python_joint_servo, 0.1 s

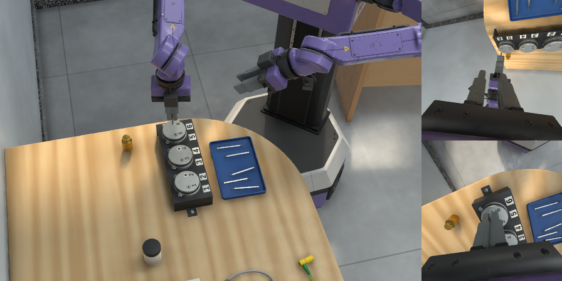R joints 130 6 26 77 133 71 159, 583 -133 105, 0 0 -100, -49 87 0, 4. L joints 122 47 66 111 -37 -42 -19, 502 19 224, 20 -74 -64, 97 26 0, 25. Torso joints 673. Camera 1433 406 1323, -54 -27 -80, -47 88 2
right.servo_j([2.275, 0.104, 0.458, 1.347, 2.327, 1.235, 2.774])
right.gripper.move(0.004)
left.servo_j([2.122, 0.825, 1.144, 1.940, -0.650, -0.727, -0.325])
left.gripper.move(0.025)
torso.move(0.673)

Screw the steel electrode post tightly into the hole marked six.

right.servo_j([2.274, 0.105, 0.458, 1.346, 2.327, 1.235, 2.774])
right.gripper.move(0.019)
